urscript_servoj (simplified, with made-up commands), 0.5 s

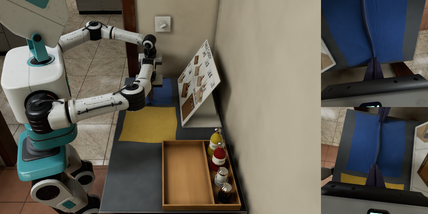R joints 91 5 -98 70 -84 64 -5, 530 99 29, 11 32 -94, 94 -34 0, 2. L joints 94 32 -104 66 -94 84 -75, 602 293 24, 7 20 -98, -94 34 0, 2. Torso joints 360. Base. Camera 186 -1023 885, 27 74 -62, 94 -34 -1
right: servoj([1.5900, 0.0786, -1.7056, 1.2292, -1.4739, 1.1120, -0.0915])
right: rq_move(251)
left: servoj([1.6444, 0.5559, -1.8071, 1.1503, -1.6376, 1.4657, -1.3155])
left: rq_move(251)
set_torso([0.360])
set_base([0.000, 0.000, 0.0000])

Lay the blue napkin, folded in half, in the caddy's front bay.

right: servoj([1.5913, 0.0786, -1.7047, 1.2291, -1.4729, 1.1136, -0.0918])
right: rq_move(246)
left: servoj([1.6528, 0.5569, -1.8039, 1.1516, -1.6344, 1.4753, -1.3175])
left: rq_move(255)
